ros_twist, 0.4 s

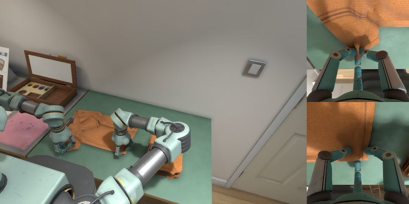R 451 -134 15, 1 0 -100, -50 -87 -1, 38, tips 0 -28 145, 23 14 145, -23 13 145. L 367 136 23, 0 0 -100, 50 -87 0, 4, tips 0 10 144, 8 -5 143, -9 -5 144. Base. Camera -70 -363 819, 76 13 -63, 25 -96 10

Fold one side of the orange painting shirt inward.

right_twist: {linear: {x: 0.002, y: -0.001, z: -0.006}, angular: {x: 0.00, y: 0.00, z: 0.00}}
right_gripper: {position: 0.013}
right_thumb: {thumb_x: 0.000, thumb_y: 0.010, thumb_z: 0.003}
right_index: {index_x: -0.006, index_y: -0.004, index_z: 0.003}
right_middle: {middle_x: 0.008, middle_y: -0.004, middle_z: 0.003}
left_twist: {linear: {x: 0.000, y: 0.000, z: 0.000}, angular: {x: 0.00, y: 0.00, z: 0.00}}
left_gripper: {position: 0.000}
left_thumb: {thumb_x: 0.000, thumb_y: 0.000, thumb_z: 0.000}
left_index: {index_x: 0.000, index_y: 0.000, index_z: 0.000}
left_middle: {middle_x: 0.000, middle_y: 0.000, middle_z: 0.000}
cmd_vel: {linear: {x: 0.000, y: 0.000}, angular: {z: 0.000}}
